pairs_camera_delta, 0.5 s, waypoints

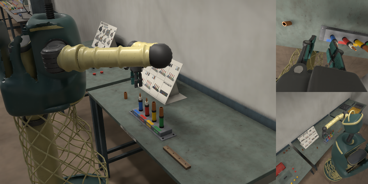R -9 -58 1894, 6 91 42, 38 37 -85, 46. Base. Camera 957, -5 -90 -43

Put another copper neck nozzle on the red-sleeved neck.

position x=-52 y=-40 z=+104 rotation rx=+0.6 ry=-0.2 rz=+0.3 grip=-4 | base forward=+0 left=+0 turn_left=+0.0
